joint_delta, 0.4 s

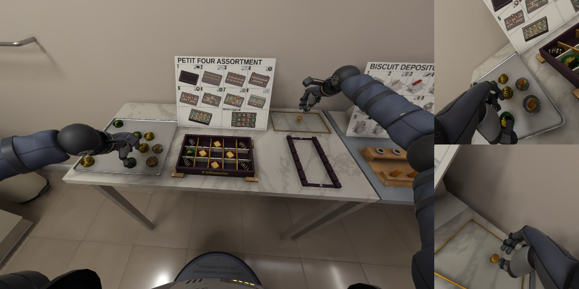R joints 83 42 -78 54 72 -57 16, 741 -377 77, 1 0 -100, 100 -3 1, 14, tips 15 32 124, 24 62 125, 7 61 125, -10 40 66, -21 39 59. L joints 102 80 -112 130 51 -63 67, 461 316 48, 0 0 -100, -100 -9 0, 29, tips 16 -16 107, 16 -77 108, 6 -44 74, -10 -41 65, -22 -40 59. Torso joints 633. Base. Head 2 48. Camera 129 3 493, 67 3 -74, 4 -100 0

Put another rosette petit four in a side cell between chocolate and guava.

R500500500501499500501499t500500500i501500500m500500500r500500500l500500500 L473549489485479552456499t500500500i500500500m500500500r500501501l500500501
